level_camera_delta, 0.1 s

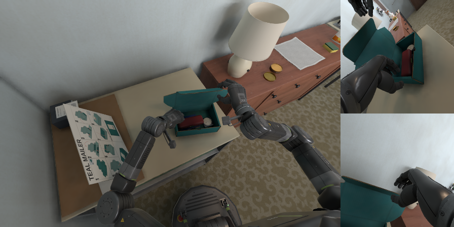R 240 540 426, -29 70 65, 4 -67 74, 28, tips 15 25 124, 21 68 126, 3 68 126, -13 68 121, -27 70 109. L 57 725 354, 7 97 25, -79 20 -58, 28, tips 15 -25 124, 21 -69 125, 4 -68 126, -13 -69 121, -27 -70 109. Base. Camera 1629, 3 87 50, 100 -4 0

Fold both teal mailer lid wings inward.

R538506520480502513501t500500500i500500500m501500500r500500500l500500500 L496498502497479486499t500500500i500500500m499500500r500500500l500500500 B500500500
